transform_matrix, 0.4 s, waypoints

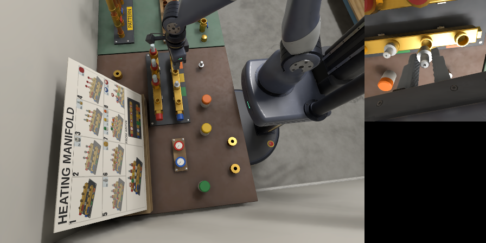R 458 -94 126, -1 0 -100, 17 -99 0, 22. Base. Camera 507 369 801, -6 -31 -95, -99 12 3
matrix: 0.986 0.168 -0.006 0.458 0.168 -0.986 0.003 -0.094 -0.005 -0.004 -1.000 0.126; gripper: 0.022
base: 0.000 0.000 0.000

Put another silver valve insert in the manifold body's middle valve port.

matrix: 0.987 0.161 0.001 0.461 0.161 -0.987 -0.010 -0.096 0.000 0.010 -1.000 0.118; gripper: 0.017
